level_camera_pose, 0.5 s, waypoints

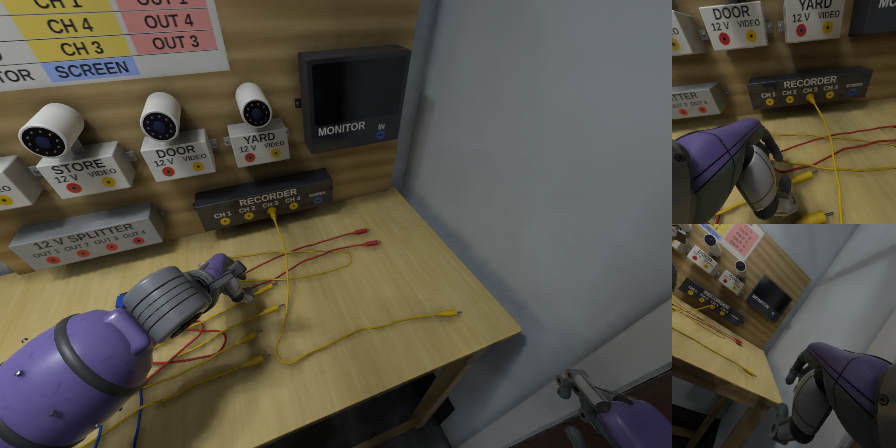R 300 433 109, -5 82 57, -7 -57 82, 18, tips 17 24 106, 17 70 108, 6 43 75, -10 40 66. L -174 470 329, 38 89 24, 54 0 -84, 13, tips 17 -27 106, 17 -67 108, 6 -44 74, -10 -40 66. Base. Head 0 43. Camera 514, 0 68 74, 100 0 0
R575608277495582557493443582018t500500500i500500500m500500500r500500500 L457617332538589524554500416013t500500500i500500500m500500500r500500500 B500500500 E500500

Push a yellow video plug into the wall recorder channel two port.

R575608277494582556491443582017t500499499i499500500r500499500 L459625335539589524554499416013r500500499 E502500
